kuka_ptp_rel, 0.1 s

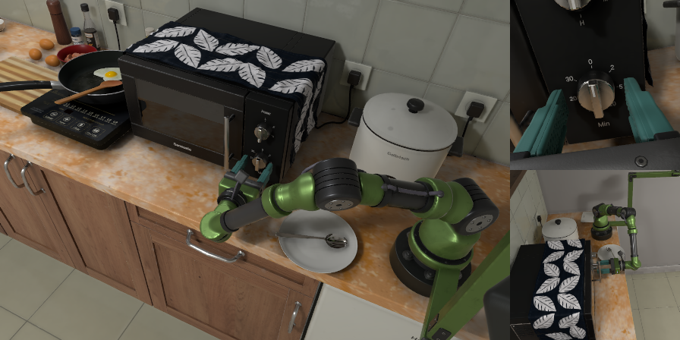R joints -42 66 -23 80 -92 110 -75, 462 11 98, 10 -99 0, -99 -10 -1, 58. Camera 149 651 768, 32 -65 -69, -87 -49 6

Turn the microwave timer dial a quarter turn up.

PTP_REL {A1 0.41, A2 -0.39, A3 0.01, A4 0.87, A5 -0.09, A6 -0.78, A7 0.81}
